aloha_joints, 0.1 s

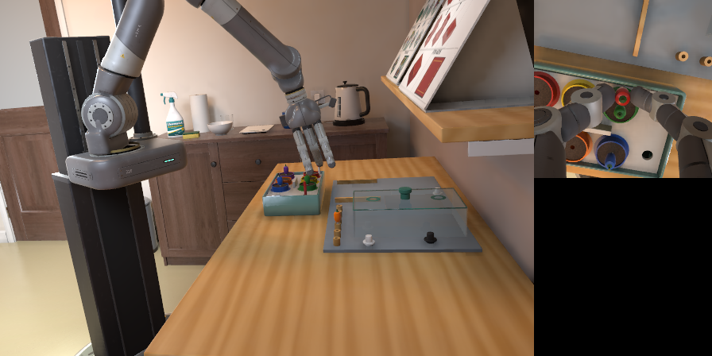R joints -39 24 10 113 -19 33 97, 446 409 142, 19 18 -97, 64 -76 -2, 13, tips 0 -20 175, 30 110 168, 0 17 178, -30 110 168. Torso joints 703. Base. Camera 1184 -564 422, -67 69 -26, 73 68 -9
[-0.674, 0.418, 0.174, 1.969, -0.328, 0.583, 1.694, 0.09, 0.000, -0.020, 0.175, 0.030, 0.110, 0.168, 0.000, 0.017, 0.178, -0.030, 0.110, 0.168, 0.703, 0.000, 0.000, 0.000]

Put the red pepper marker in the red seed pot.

[-0.648, 0.410, 0.247, 1.964, -0.321, 0.603, 1.557, 0.00, 0.000, -0.018, 0.175, 0.030, 0.110, 0.168, 0.000, 0.012, 0.176, -0.030, 0.110, 0.168, 0.703, 0.000, 0.000, 0.000]
